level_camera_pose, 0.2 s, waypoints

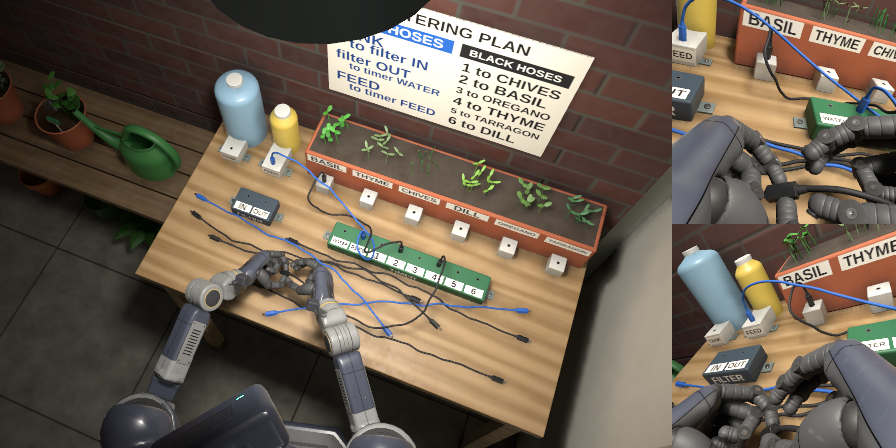R -129 1434 534, -79 48 39, 43 -4 90, 23, tips 15 28 124, 24 66 125, 6 66 125, -10 41 66, -22 39 60. L -144 1472 546, 77 63 -9, -12 0 -99, 2, tips 18 -34 106, 19 -57 107, 6 -45 63, -10 -42 56, -22 -42 51. Base. Camera 2372, -1 91 42, 100 2 0
R468858383421548539543496590023t500500500i500500500m500500500r500500500l500500500 L464868386577563491488500401002t500500500i500500500m500500500r500500500l500500500 B500500500

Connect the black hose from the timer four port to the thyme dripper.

R466862384421547539542496591021t500504499i500499500m500499500r500500499l501500500 L464868387577563491488500401001t501494497i501505497m500501501r501500500 B501500500
